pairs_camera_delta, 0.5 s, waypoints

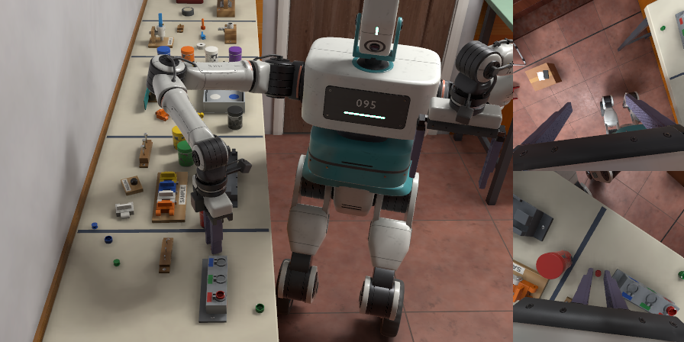R -101 170 1398, -2 80 61, 41 56 -72, 26. L 393 10 1221, -2 79 61, -97 -16 18, 128. Base. Camera 1008, 2 -79 -61

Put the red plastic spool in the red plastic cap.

R: position x=+0 y=+0 z=+0 rotation rx=+0.0 ry=+0.3 rz=+0.2 grip=-17 | L: position x=+0 y=+0 z=+0 | base forward=+0 left=+0 turn_left=+0.0
